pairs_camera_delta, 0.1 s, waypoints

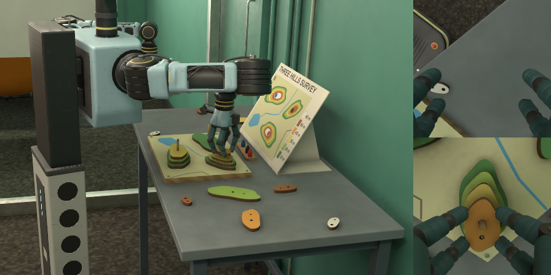R 52 36 1761, -2 94 34, 59 -26 77, 25, tips 19 -20 130, 19 20 130, -19 21 130, -19 -21 131. L -217 -187 2144, -2 94 34, 40 -30 86, 82, tips 19 49 131, 19 -49 131, -19 -49 131, -19 49 131. Base. Camera 1521, 3 -94 -34

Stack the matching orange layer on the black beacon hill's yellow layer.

R: position x=+0 y=+11 z=+4 rotation rx=-0.1 ry=+0.3 rz=+0.7 grip=-15 thumb thumb_x=+0 thumb_y=+12 thumb_z=-4 index index_x=+0 index_y=-21 index_z=-8 middle middle_x=+0 middle_y=-22 middle_z=-9 ring ring_x=+0 ring_y=+22 ring_z=-8 | L: position x=+0 y=+0 z=+0 grip=+1 thumb thumb_x=+0 thumb_y=+1 thumb_z=+1 index index_x=+0 index_y=+0 index_z=+0 middle middle_x=+0 middle_y=+0 middle_z=+0 ring ring_x=+0 ring_y=+1 ring_z=+0 | base forward=+0 left=+0 turn_left=+0.0
